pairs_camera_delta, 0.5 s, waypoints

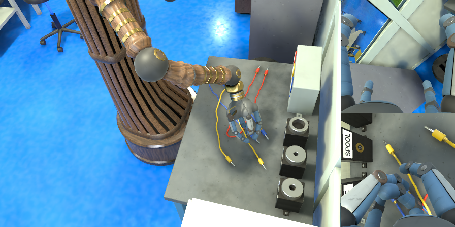R 339 102 1384, 34 91 23, -17 -18 97, 0, tips 0 18 152, 17 0 179, 0 -23 113, -17 0 179. L 492 -769 1575, 85 50 18, -36 79 -50, 195, tips 0 110 179, 110 0 179, 0 -110 179, -110 0 179. Camera 1282, -15 -58 -80

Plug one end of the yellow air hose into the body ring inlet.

R: position x=+3 y=+8 z=+3 rotation rx=+0.2 ry=-0.2 rz=+0.0 grip=+1 thumb thumb_x=+0 thumb_y=+6 thumb_z=-8 index index_x=+0 index_y=+0 index_z=+0 middle middle_x=+0 middle_y=-3 middle_z=+0 ring ring_x=+0 ring_y=+0 ring_z=+0 | L: position x=+0 y=+0 z=+0 rotation rx=+0.0 ry=+0.1 rz=-0.1
